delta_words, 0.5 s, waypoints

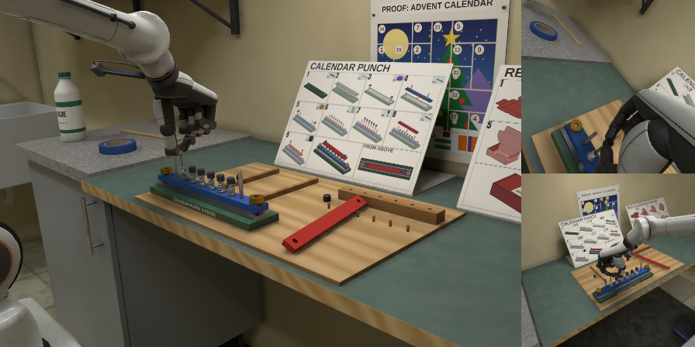R -179 260 1078, 2 100 6, 33 -7 94, 2, tips 25 49 154, 26 81 157, 9 64 89, -15 60 80, -31 59 72. Base. Camera 1229, -1 28 96, 100 5 0

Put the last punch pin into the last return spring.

R right 1 down 22 tipaway 0 close 2t501506497i501494497m500500500r500500500l501500500 B500500500
